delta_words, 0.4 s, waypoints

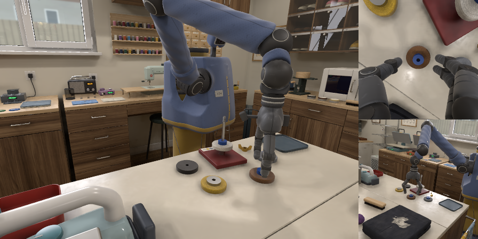R 262 307 571, -1 100 1, 28 0 96, 80, tips 0 -52 177, 15 51 178, -15 50 178. Base. Camera 1242, 0 29 96, 100 -1 0

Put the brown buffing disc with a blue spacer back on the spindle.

R right 1 down 31 near 2 tipaway 0 open 1t500500500i500500501m500500500 B500500500
